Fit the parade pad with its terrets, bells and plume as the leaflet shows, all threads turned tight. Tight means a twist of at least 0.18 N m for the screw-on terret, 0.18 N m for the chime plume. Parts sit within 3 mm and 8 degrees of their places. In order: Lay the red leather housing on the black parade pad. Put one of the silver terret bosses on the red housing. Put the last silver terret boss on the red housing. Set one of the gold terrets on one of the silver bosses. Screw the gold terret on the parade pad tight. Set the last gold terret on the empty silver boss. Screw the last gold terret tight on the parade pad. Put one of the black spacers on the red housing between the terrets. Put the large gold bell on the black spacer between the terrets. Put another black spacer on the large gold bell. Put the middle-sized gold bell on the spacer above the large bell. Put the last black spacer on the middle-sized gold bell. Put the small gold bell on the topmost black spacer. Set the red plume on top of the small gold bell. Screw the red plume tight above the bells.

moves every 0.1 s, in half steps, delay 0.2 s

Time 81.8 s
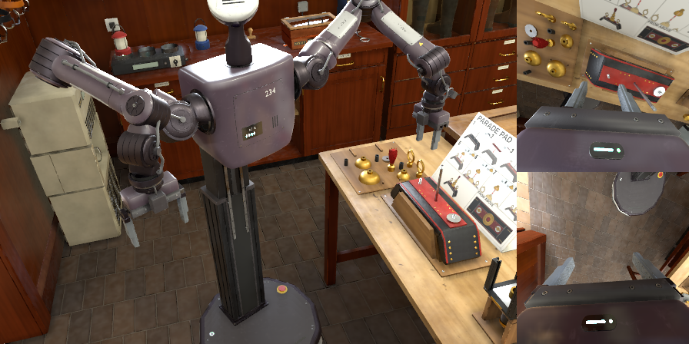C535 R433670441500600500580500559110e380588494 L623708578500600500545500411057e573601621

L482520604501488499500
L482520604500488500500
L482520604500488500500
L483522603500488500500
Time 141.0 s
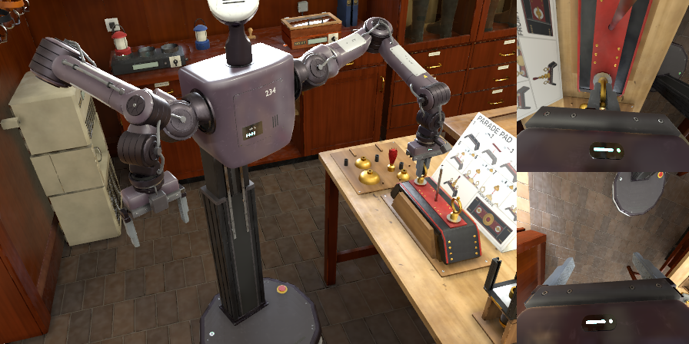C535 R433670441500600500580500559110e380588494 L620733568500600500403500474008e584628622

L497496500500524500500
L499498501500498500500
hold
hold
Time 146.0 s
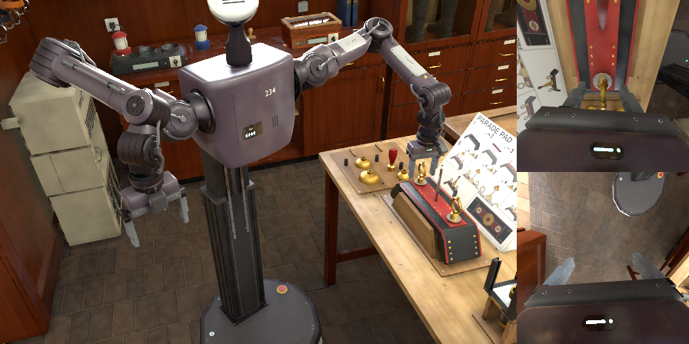C535 R433670441500600500580500559110e380588494 L620733568500600500402500482063e585628622

L497498503500404500500
L497498500500402500500
L497498500500402500500
L499498501501400499500
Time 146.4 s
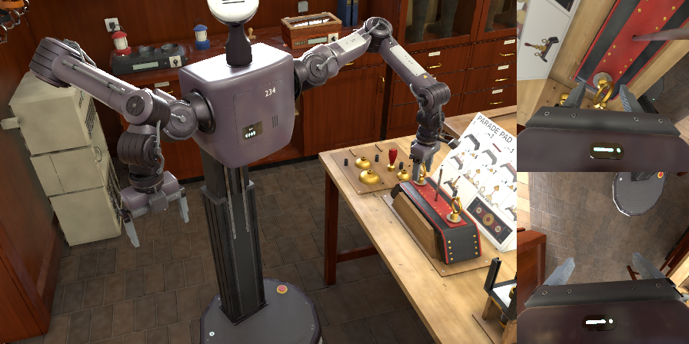C535 R433670441500600500580500559110e380588494 L620733568500600500434500425063e584628622

L499498501501400499500
L497500500500400500500
L497498500500400500500
L499498501500400500500
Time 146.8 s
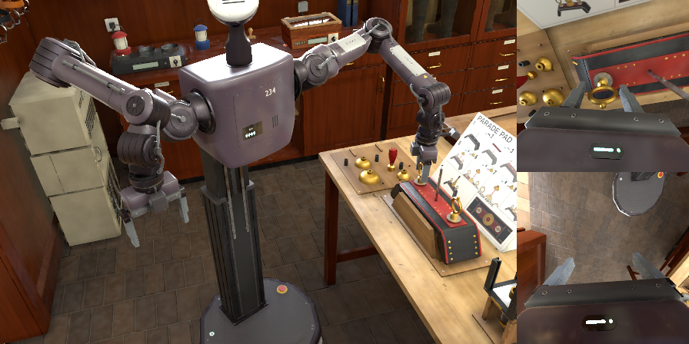C535 R433670441500600500580500559110e380588494 L620733568500600500504500400063e584628622

L497498500500400500500
L497498500500400500500
L497498500500400500500
L499500501501400499500
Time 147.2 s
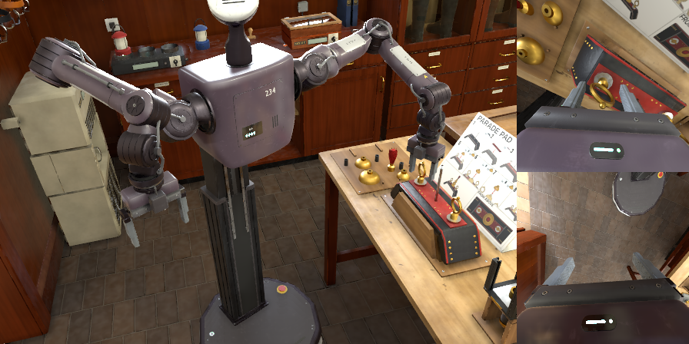C535 R433670441500600500580500559110e380588494 L620733568500600500572500431063e584629622

L499500501501410499500
L497498500499428499500
L497498500499452499500
L499498501500478500500
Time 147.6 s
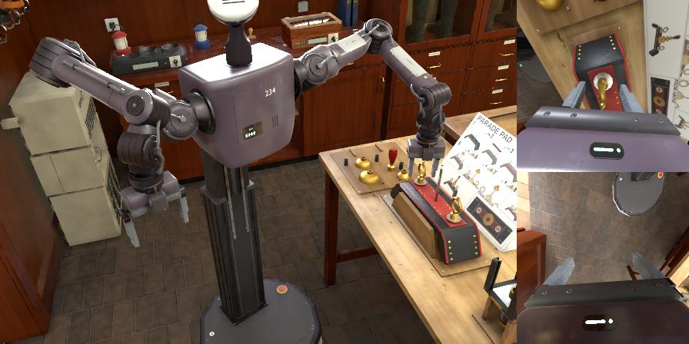C535 R433670441500600500580500559110e380588494 L620733568500600500600500494063e584629622

L499498501500494500500
hold
hold
L497498500500500500460
L497498500500500500460
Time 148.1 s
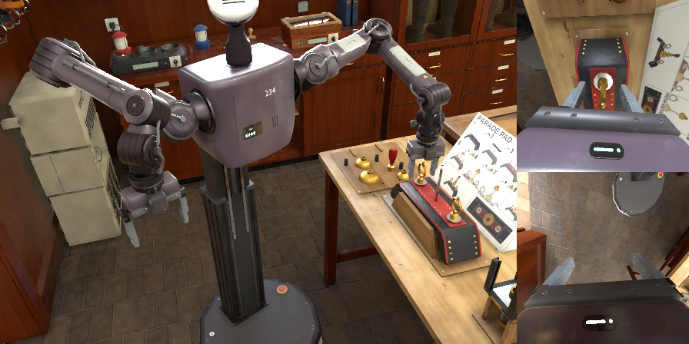C535 R433670441500600500580500559110e380588494 L620733568500600500599500510063e584629622

L499498501500500500460
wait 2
L497498500500500500460
L497498500500500500465
hold
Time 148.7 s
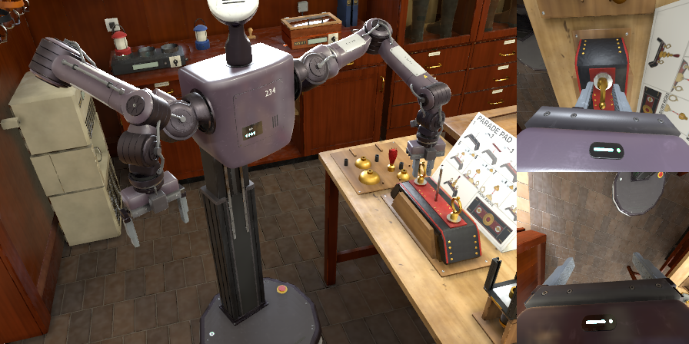C535 R433670441500600500580500559110e380588494 L620733568500600500599500510028e584629622

hold
hold
hold
hold
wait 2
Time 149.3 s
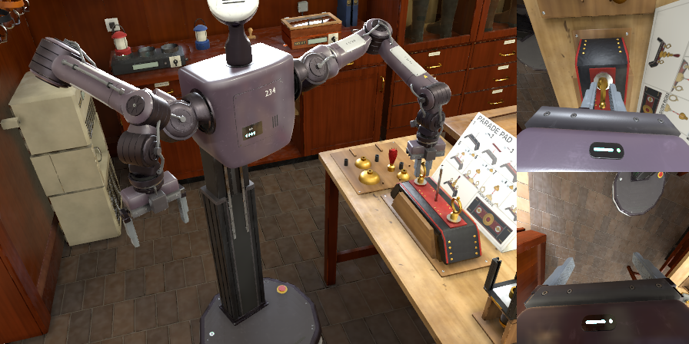C535 R433670441500600500580500559110e380588494 L620733568500600500599500510015e584629622

L499500501500510500500
L499500501500528500500
L499500501500542500500
L499498501500492500500
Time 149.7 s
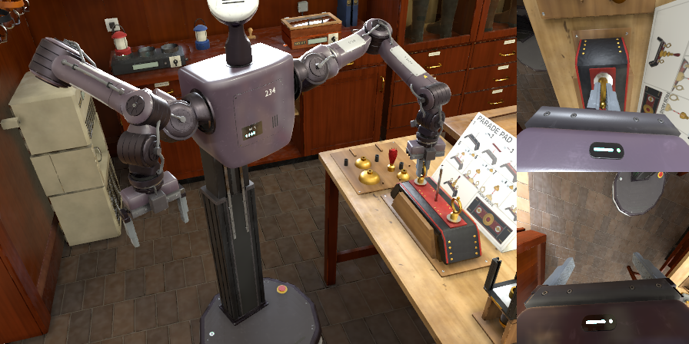C535 R433670441500600500580500559110e380588494 L620733568500600500600500508009e584629622

hold
hold
hold
hold
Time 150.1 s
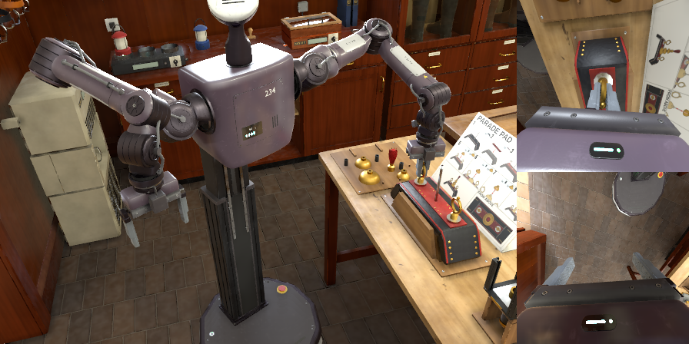C535 R433670441500600500580500559110e380588494 L620733568500600500600500505008e584629622

L499498501500500500521
hold
hold
hold
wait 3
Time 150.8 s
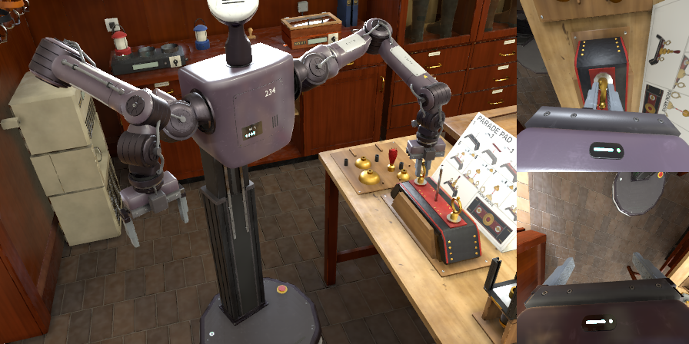C535 R433670441500600500580500559110e380588494 L620733568500600500600500505022e584629622

hold
L497500500500500500470
hold
hold
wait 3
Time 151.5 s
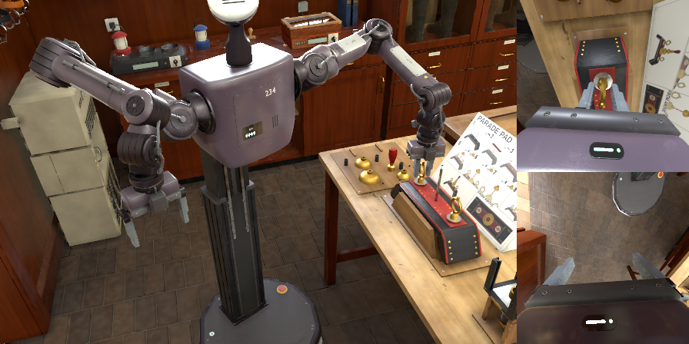C535 R433670441500600500580500559110e380588494 L620733568500600500600500505029e584629622

hold
L499498501
L499498501500496500500
L499498501500488500500
L499498501499482499500
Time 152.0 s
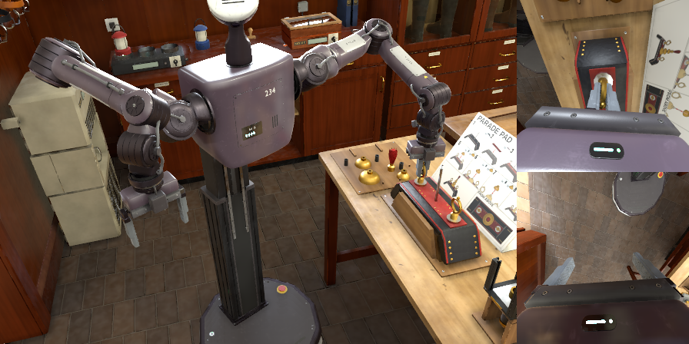C535 R433670441500600500580500559110e380588494 L620733568500600500600500505008e584629622

L499498501500480500500
L499498501500478500500
L499498501500474500500
L499498501500476500500
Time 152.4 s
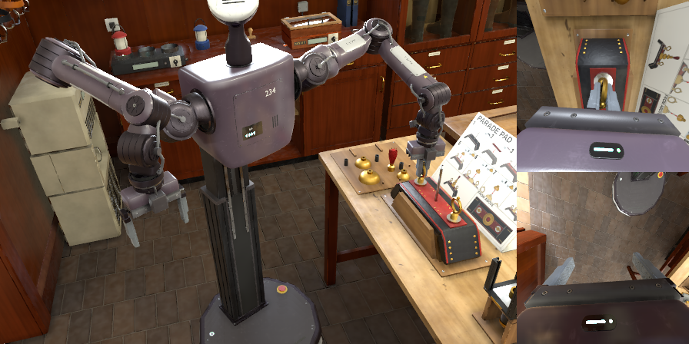C535 R433670441500600500580500559110e380588494 L620733568500600500599500515009e584629622

hold
L499498501500494500500
hold
hold
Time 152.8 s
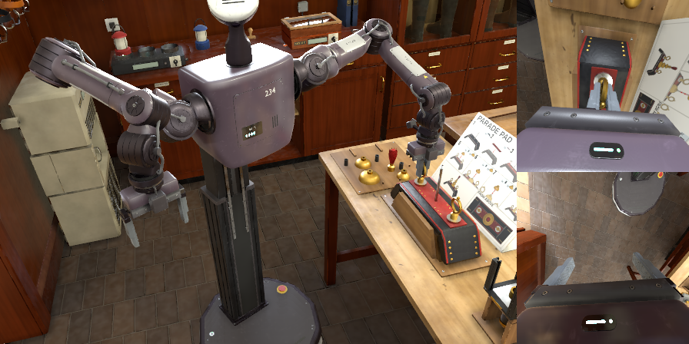C535 R433670441500600500580500559110e380588494 L620733568500600500596500527009e584629622

L499498501500508500500
L499498501500520500500
L499498501500522500500
L499498501500520500500
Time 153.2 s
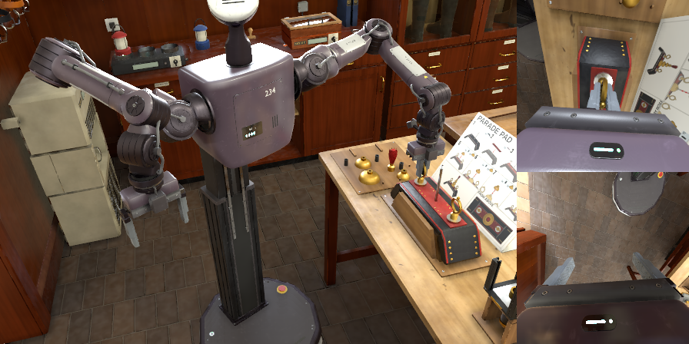C535 R433670441500600500580500559110e380588494 L620733568500600501597500523009e584629622

L499498501500516500500
L499498501500512500500
hold
hold
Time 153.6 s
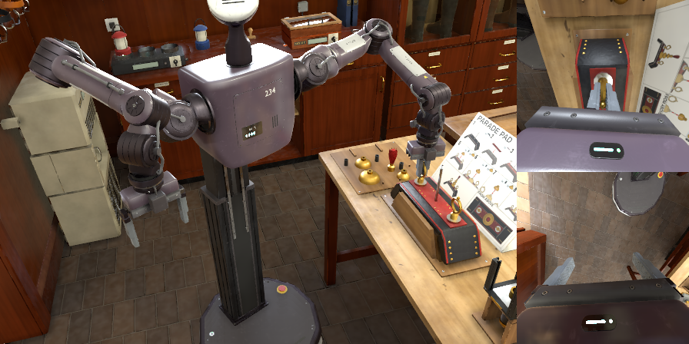C535 R433670441500600500580500559110e380588494 L620733568500600501599500511009e584629622

L499498501500504500521
hold
hold
hold
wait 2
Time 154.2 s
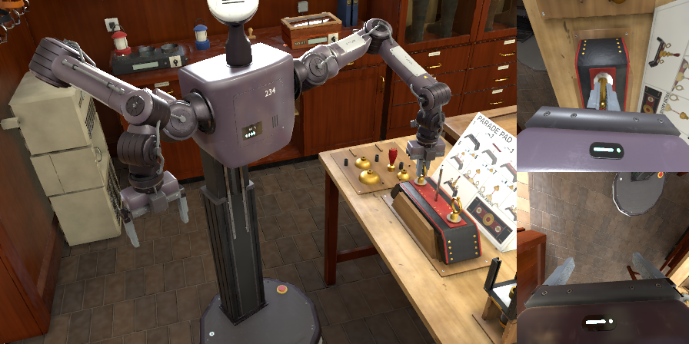C535 R433670441500600500580500559110e380588494 L620733568500600501600500509014e584629622

hold
hold
L496492502
L497484500
L499470501
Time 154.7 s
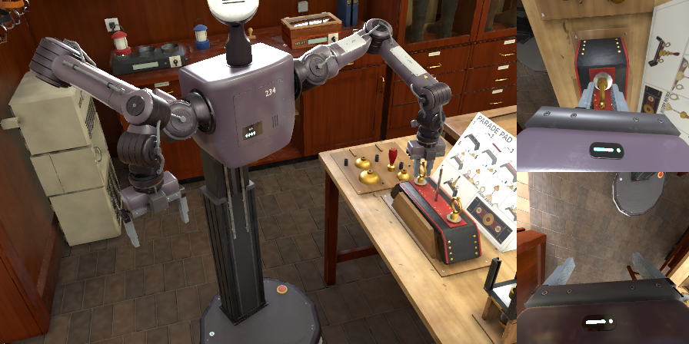C535 R433670441500600500580500559110e380588494 L620733568500600501600500508030e585629622

L497456503
L495442509500504500500
L491434519503510500500
L489434536506516500500
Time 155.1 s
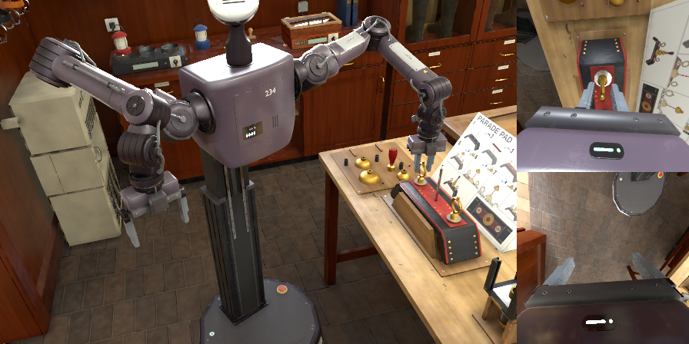C535 R433670441500600500580500559110e380588494 L620727568500600501600500508030e583627623

L486446549507524501500e470446513
L481468563508532500500
L477488576511538499500
L476510586513542498500
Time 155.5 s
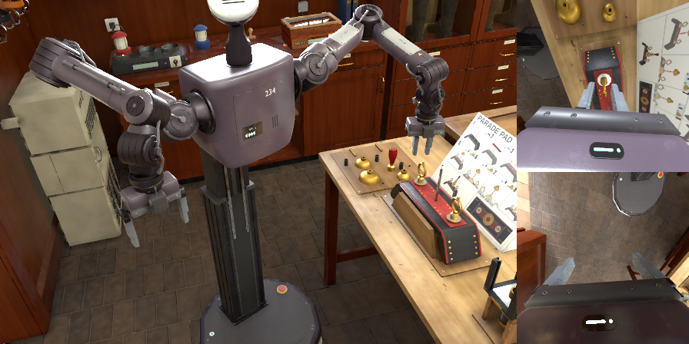C535 R433670441500600500580500559110e380588494 L618714575500600504600500496030e577617627

L477530592514546496500
L478540593514548494500
L478542593512548492500
L477542592512546492500
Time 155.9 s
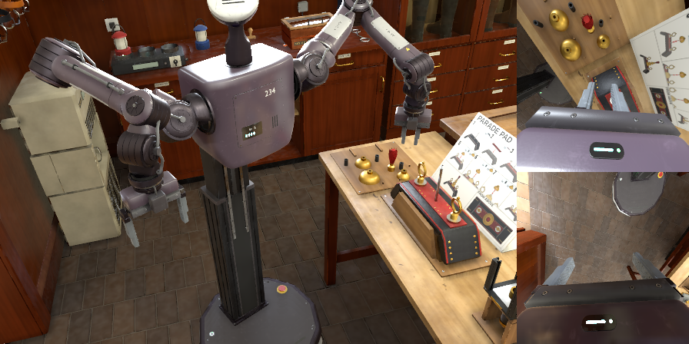C535 R433670441500600500580500559110e380588494 L614716593505599513593500464030e568606629

L477544592511546491500
L478544590509548490500
L479544589509548490500
L479544586508548488500
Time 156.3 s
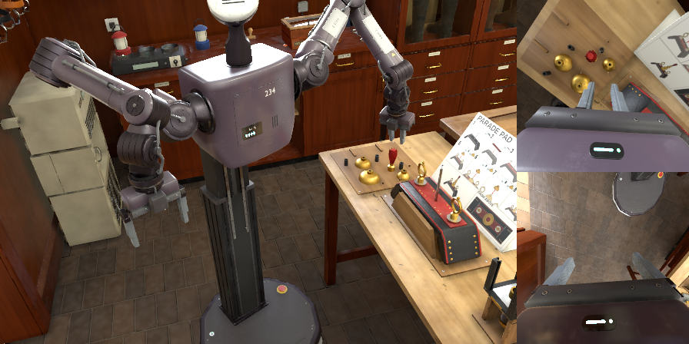C535 R433670441500600500580500559110e380588494 L609726614516597518575500433030e562599630

L480546585506546487500
L481548577506540487500e513528512
L484552566505536488500e522542514
L487552550502528491500
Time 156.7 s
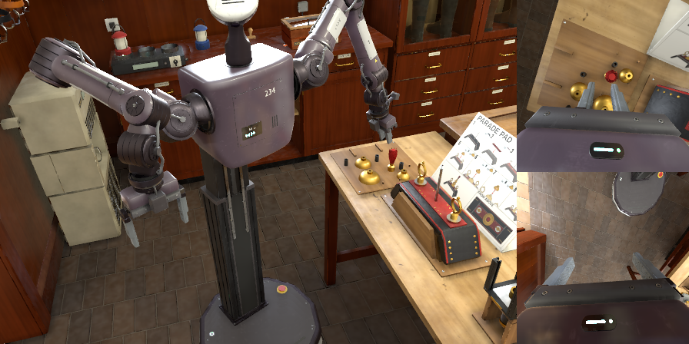C535 R433670441500600500580500559110e380588494 L605736633531594516546500411030e561599630

L491548534501520493500
L493540520501512496500
L496532510501506499500
L497522503
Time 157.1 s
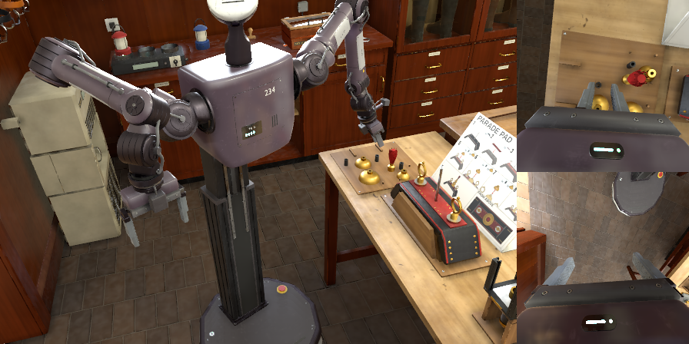C535 R433670442500600500580500559110e380588494 L602748645540591510526500403030e567609632

L497512500
L499504499
hold
hold
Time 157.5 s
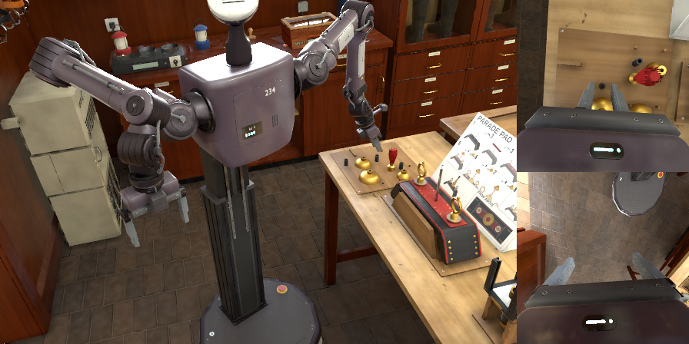C535 R433670441500600500580500559110e380588494 L602753646541591510523500403030e571615632

hold
hold
L499508501
L499518501
L501530501
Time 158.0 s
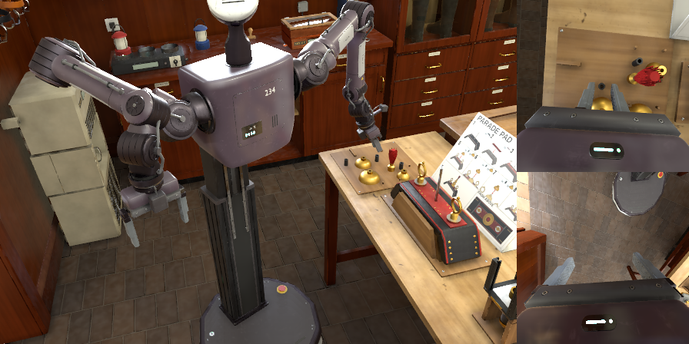C535 R433670441500600500580500559110e380588494 L602754646541591510523500403030e571615632

L503542503e534546483
L501544501e541552475
L499538501e534546477
L499526501e523532483
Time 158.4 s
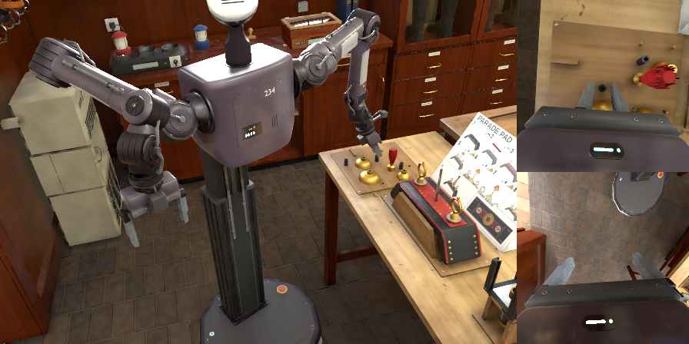C535 R433670441500600500580500559110e380588494 L602762647541591510523500403030e576622630

L497516500
hold
L497500500
L497498500499500499470
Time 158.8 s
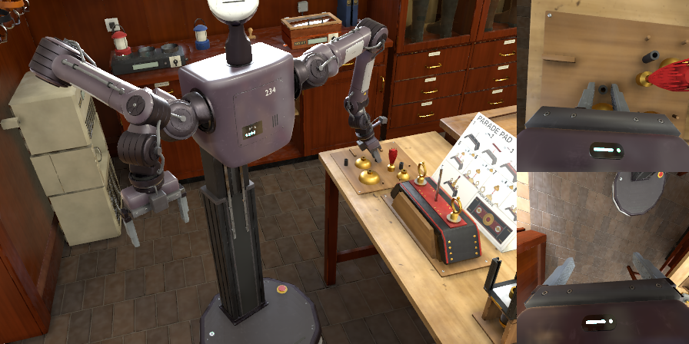C535 R433670441500600500580500559110e380588494 L602767647541591510523500403030e581629626

hold
L499498501
L499498501
hold
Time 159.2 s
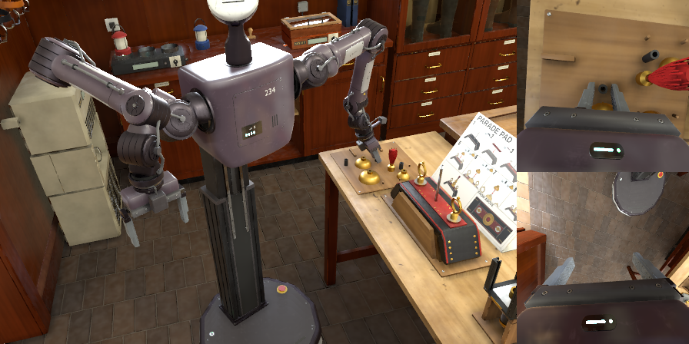C535 R433670441500600500580500559110e380588494 L602767647541591509523499403030e581630626

hold
hold
hold
L497492500
L497484500
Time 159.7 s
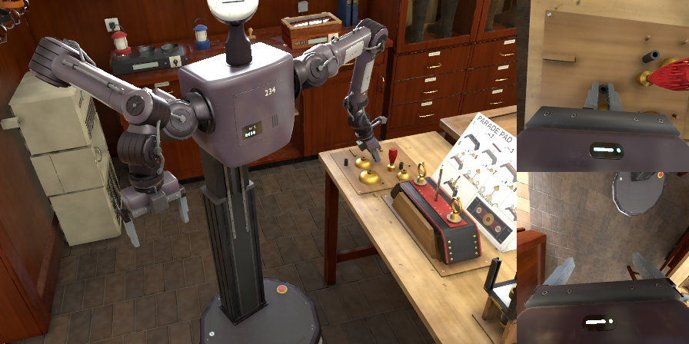C535 R433670441500600500580500559110e380588494 L602767647541591509523499403015e581630626

L499470499e496472499
L500456494
L501440487
L503428476
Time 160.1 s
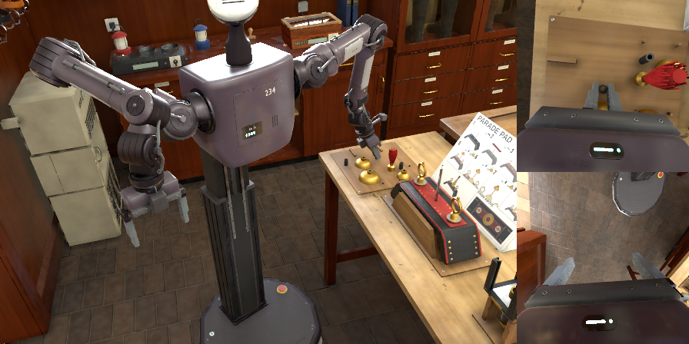C535 R433670441500600500580500559110e380588494 L602762646541591509523500403015e581626626

L505422464
L507420453
L511424437500500503500
L515432427
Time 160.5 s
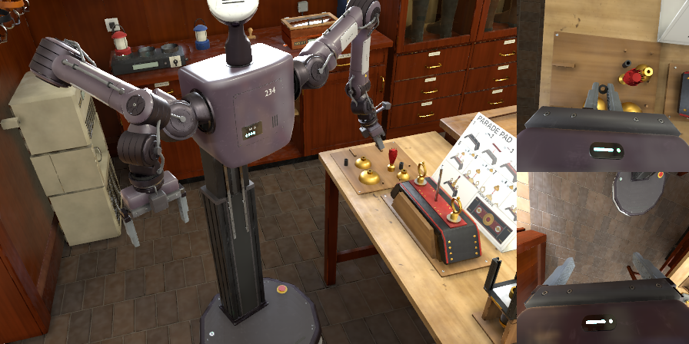C535 R433670441500600500580500559110e380588494 L604746640541591509523499403015e574610627

L516440420
L517446413
L518450411499500501500
L518454411e476482503
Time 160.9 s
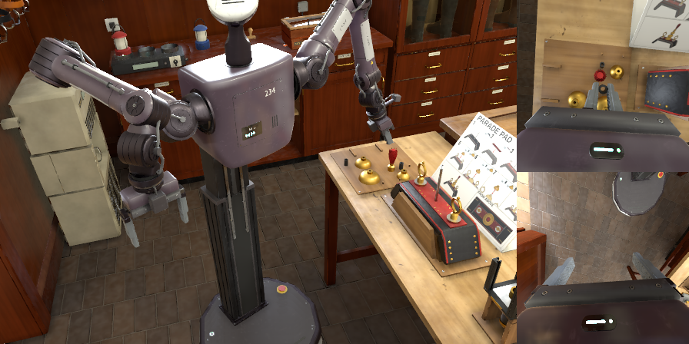C535 R433670441500600500580500559110e380588494 L607732623540591510523500403015e566595623

L516454410499500501500e481492510
L516452410
L516452410500500503500
L518454408
